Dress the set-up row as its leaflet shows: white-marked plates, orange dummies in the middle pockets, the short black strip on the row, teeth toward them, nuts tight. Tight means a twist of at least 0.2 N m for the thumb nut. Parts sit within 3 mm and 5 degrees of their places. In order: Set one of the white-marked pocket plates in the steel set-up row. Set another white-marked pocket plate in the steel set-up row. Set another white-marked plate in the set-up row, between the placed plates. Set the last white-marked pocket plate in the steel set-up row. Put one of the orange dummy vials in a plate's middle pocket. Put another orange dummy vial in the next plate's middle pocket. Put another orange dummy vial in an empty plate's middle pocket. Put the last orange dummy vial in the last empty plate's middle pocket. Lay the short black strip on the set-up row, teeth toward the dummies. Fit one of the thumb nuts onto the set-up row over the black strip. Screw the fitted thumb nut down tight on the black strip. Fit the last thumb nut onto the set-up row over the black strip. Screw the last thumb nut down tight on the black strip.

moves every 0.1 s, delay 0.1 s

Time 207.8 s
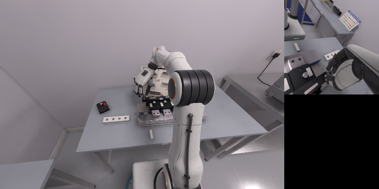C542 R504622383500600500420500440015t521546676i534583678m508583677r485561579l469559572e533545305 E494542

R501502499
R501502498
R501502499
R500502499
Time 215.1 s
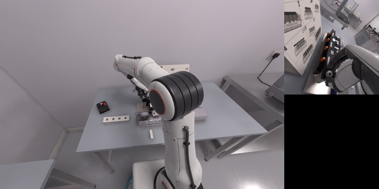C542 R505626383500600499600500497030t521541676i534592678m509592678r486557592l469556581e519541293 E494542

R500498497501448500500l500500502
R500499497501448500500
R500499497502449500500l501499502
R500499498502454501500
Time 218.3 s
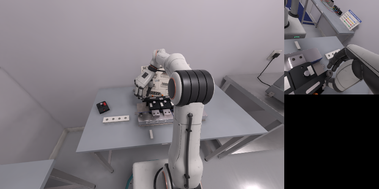C542 R505626383500600500420500440030t521541676i534592678m509592678r486557594l470555585e533545305 E494542

hold
R500500499500499500500
R500500498
hold
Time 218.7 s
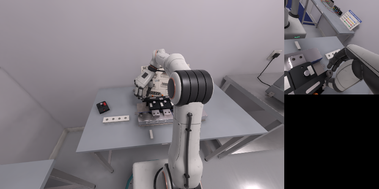C542 R505626383500600500420500440030t521541676i534592678m509592678r486557594l470555585e533546306 E494542

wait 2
Rt500501500i500499500m500498500
Rt500504500i500496500m500495500
hold
R501500500t500504500i500496500m500495500
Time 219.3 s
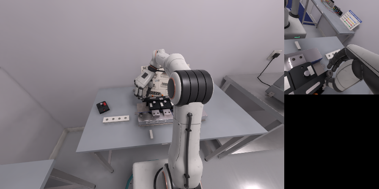C542 R505626383500600500420500440027t521542676i534590678m509590678r486557594l470555585e533546306 E494542

Rt500503500i500496500m500495500
R501499499t500503500m499500500
Rt500500501i500496500
Rt500504499i499499500m500496499
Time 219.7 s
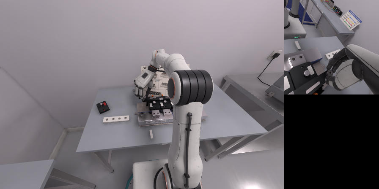C542 R505626383500600500420500440019t521546677i534586678m509587678r486557594l470555585e533546306 E494542

Rt502515496i498494498m500490497r500500497l500501497
Rt502522492i498491496m500488495r500500496l501501496
Rt502520493r500500496
Rt502521493i499490497m499488495r500500496l501501496
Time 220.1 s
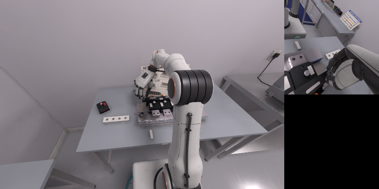C542 R505627383500600500420500440016t521548676i533584677m509585678r486557591l470556581e533546306 E494542

Rr500500496
Rr500500496l500501497
Rr499501496l500501497
hold
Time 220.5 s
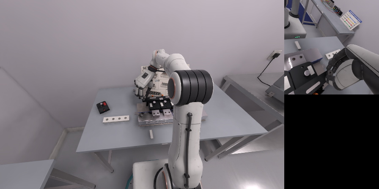C542 R505627383500600500420500440015t521548676i534584677m508585678r486557586l470557578e533546306 E494542

R500499499500502500500r500501496l500501497
R500499499500512500500
R500499499501525500500m500489496r500501497l500501497
R501499499501537500500t502522493r499502498
